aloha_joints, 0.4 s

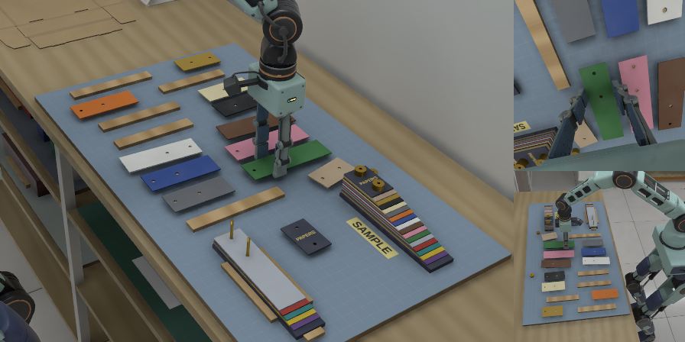R joints 7 51 -16 86 18 44 -29, 570 -168 44, 1 0 -100, 1 100 0, 49. Torso joints 396. Base. Camera -142 -1113 894, 47 65 -60, 83 -55 5
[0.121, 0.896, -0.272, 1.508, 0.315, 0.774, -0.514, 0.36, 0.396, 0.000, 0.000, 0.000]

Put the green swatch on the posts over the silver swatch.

[0.113, 0.796, -0.319, 1.535, 0.309, 0.859, -0.429, 0.33, 0.396, 0.000, 0.000, 0.000]
